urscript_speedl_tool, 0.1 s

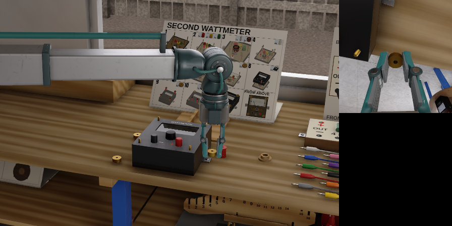R 112 627 1292, -1 100 0, 100 1 -3, 22. Base. Camera 702, 0 38 93, 100 -1 0

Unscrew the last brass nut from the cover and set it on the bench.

speedl(in_tool([-0.002, 0.008, 0.104, 0.00, 0.00, 1.78]), a=5)
rq_move(222)
set_base([0.000, 0.000, 0.00])
